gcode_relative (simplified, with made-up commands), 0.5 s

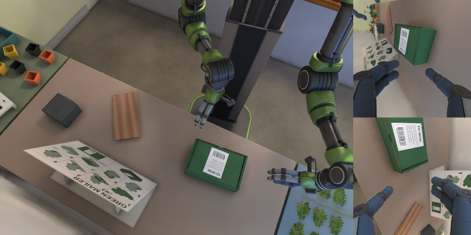R 385 -96 1060, 58 -11 -81, 79 -18 59, 73, tips 0 -45 146, 12 45 147, -12 45 147. L 525 215 1029, 5 -81 -58, -4 58 -82, 50, tips 0 34 145, 12 -33 147, -12 -33 146. Base. Camera 820 -75 1936, -42 -13 -90, -30 95 1

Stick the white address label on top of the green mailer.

T1 G91 G1 X-1.4 Y0.0 Z-0.1 A0.0 B0.0 C0.0 S72.7
T2 G91 G1 X-0.4 Y0.0 Z0.2 A0.0 B0.0 C0.0 S50.1
